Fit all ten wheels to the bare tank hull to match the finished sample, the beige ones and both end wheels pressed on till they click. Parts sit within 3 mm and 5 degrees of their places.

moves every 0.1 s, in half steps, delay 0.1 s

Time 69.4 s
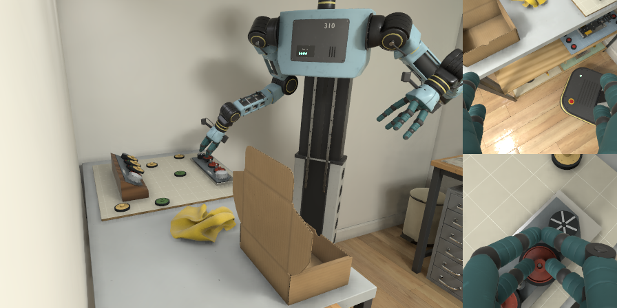C518 R472613600450585519535500594000t519495631i519508630m481513631r481487631e560538627 L615551477435576503509504600112t519566631i519434631m481434631r481566631e686530540

hold
hold
hold
Rt500500499i500498499m500495498r500505498
Rt500494500i500503500m500500499r500500499
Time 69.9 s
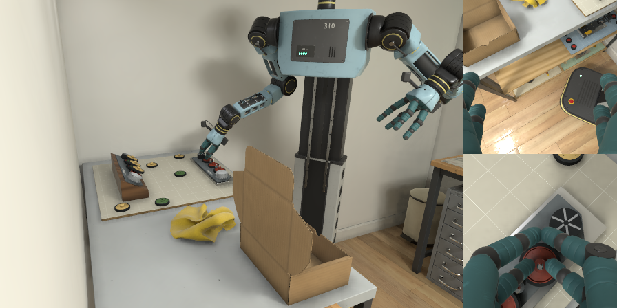C518 R472614600450585519535500594000t519495630i519508630m481513631r481487631e559538627 L615551477435576503509504599112t519566631i519434631m481434631r481566631e686530540

Rt500487501i500510501m500505500r500495500
Rt500487501i500511501m500506500r500494500
Rm500506500r500494500
Rm500503500r500497500
hold
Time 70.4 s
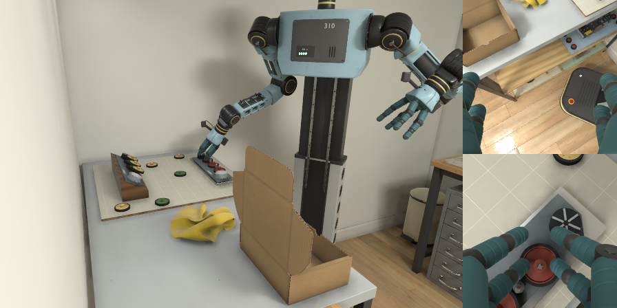C518 R472614600450585519535500594022t519481631i519519631m481519631r481481631e559538627 L615551478435576503509504599112t519566631i519434631m481434631r481566631e686530540

hold
R500492500
R500480500
R500460500
R498440500e509486513
R498440500e507486515
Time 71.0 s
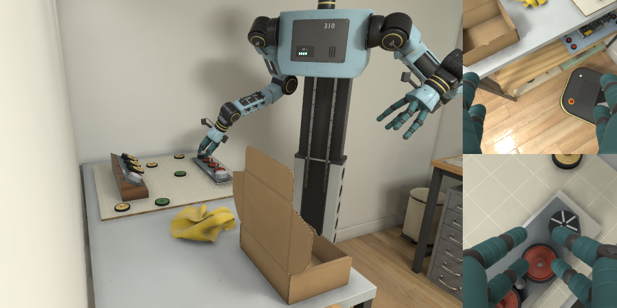C518 R472609600450585519535500594023t519480631i519520631m481519631r481481631e561537628 L615551477435576503509504599112t519566631i519434631m481434631r481566631e686530540

R498458502
hold
hold
hold
hold
Rt500498501i500502501m500502501r500498501
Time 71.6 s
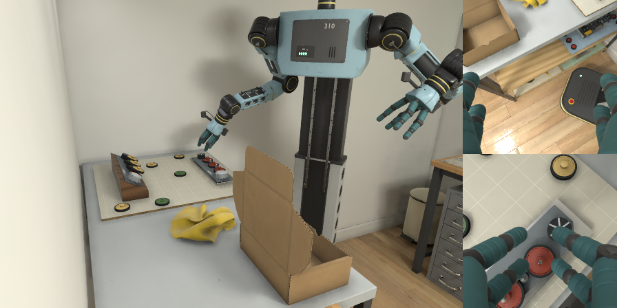C518 R472603600450585519535500594023t519480631i519520631m481519631r481480631e561536630 L615551477435576503509504599112t519566631i519434631m481434631r481566631e686530540

Rt500487503i500513503m500514504r500486504
Rt500470503i500530503m500530504r500470504
Rt500462500i500540500m500540500r500460500
Rt500467497i500535497m500534497r500466497
Rr500479496
Rm500510497r500490497
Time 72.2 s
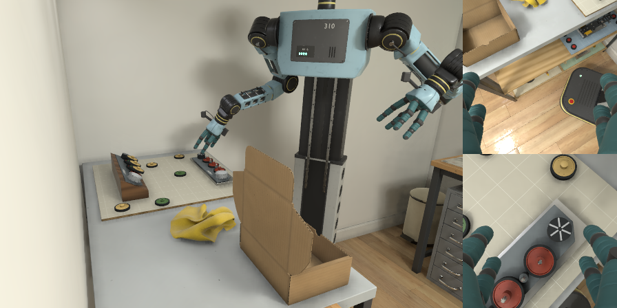C518 R472603600450585519535500594106t519438633i519560633m481560633r481440633e561536630 L615551478435576503509504599112t519566631i519434631m481434631r481566631e686530540

Rt500498499
hold
R498502498t500512500i500489500m500489500r500511500
R496502496500498500500t500512500
R489502491500496498500t500510499i500490499m500489499r500511499
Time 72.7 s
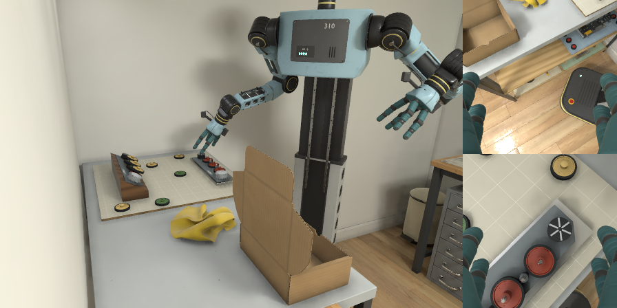C518 R472604600450585519535500594098t519443632i519558632m481558632r481442632e561536630 L615551478435576503509504599112t519566631i519434631m481434631r481566631e686530540

R485504487500494498500t500509499i500491499m500490499r500510499
R478506480500490498500t500511499i500490499m500489499r500510499
R474508474500488500500t500512493i500489496m500488493r500512494
R469508468500484498500t500513487i500488490m500487488r500513488
R467510465500482498500t500515483i500483483m500483483r500517483e458516504
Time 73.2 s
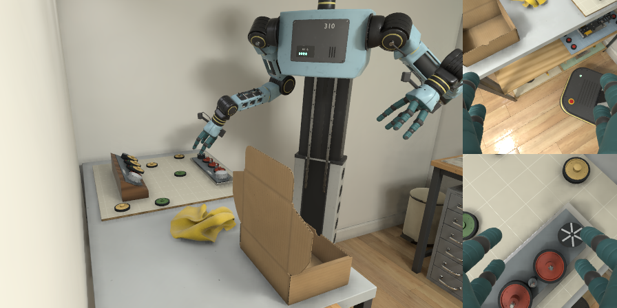C518 R468605596450585516528499596065t519461625i519543628m481541626r481459626e557539629 L615551478435576503509504599112t519566631i519434631m481434631r481566631e686530540

R463510461498482498500t500512486i500485484m500486485r500514485e452516504
R463510461498482498500t500509491i500489488m500490489r500510489
R463510461498480498500t500509495i500492492m500492493r500508493
R463510461500480498500t500509497i500492495m500492496r500508496
R463510461500480498500t500503499i500492498m500497499r500507498
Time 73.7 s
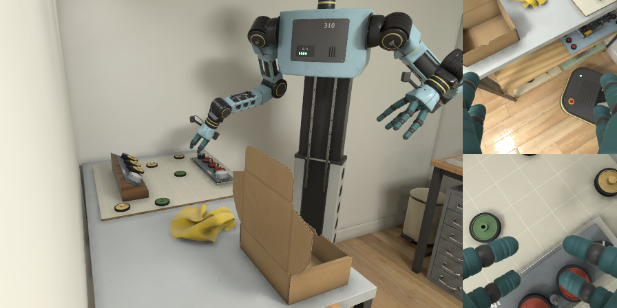C518 R461607588449586508515499599030t519479609i519524610m481523609r481476610e547542629 L615551478435576503509504599112t519566631i519434631m481434631r481566631e686530540

R463512461500482498500t500503500i500497499m500495500r500504499
R463512461498482498500t500501500i500499499m500498499e451514496
R463512461498480498500t500504498i500496497m500495497r500504497e450512496
R463512461500480498500t500501499i500497499m500498499r500503499e450510496
R465514463500480498500t500503499i500494498m500495498r500506498e451510492
